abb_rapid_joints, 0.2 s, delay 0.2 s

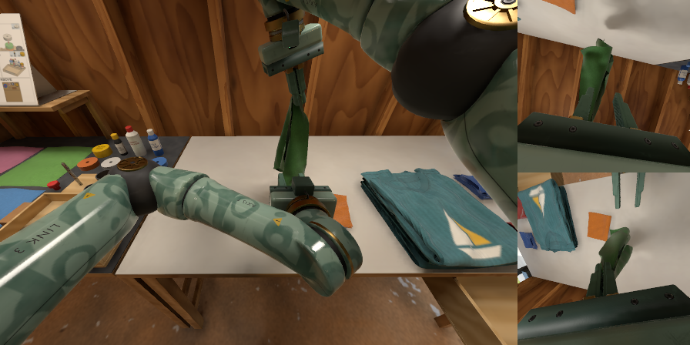R joints 129 -8 -108 29 165 -149 80, 602 -91 1175, 4 -32 -95, -19 93 -32, 2. L joints 93 -4 -96 112 75 -155 166, 492 -75 1030, 96 2 -27, -1 100 1, 36. Torso joints 269. Base. Head 0 40. Camera 180 0 1313, 76 0 -65, 0 -100 0
T_ROB_R: MoveAbsJ [128.9,-8.3,-107.8,28.8,165.1,-148.5,80.2], vmax, fine, tool0;
T_ROB_R: g_MoveTo 2.0;
T_ROB_L: MoveAbsJ [93.1,-3.7,-96.3,111.8,75.4,-154.6,165.5], vmax, fine, tool0;
T_ROB_L: g_MoveTo 35.7;
Set_torso [269.0];
Set_base [0.0,0.0,0.0];
Set_head [0.0,40.1];

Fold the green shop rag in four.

T_ROB_R: MoveAbsJ [127.2,-8.8,-103.4,26.9,164.6,-153.0,85.7], vmax, fine, tool0;
T_ROB_R: g_MoveTo 2.8;
T_ROB_L: MoveAbsJ [88.7,-9.1,-94.9,104.5,78.2,-163.6,172.9], vmax, fine, tool0;
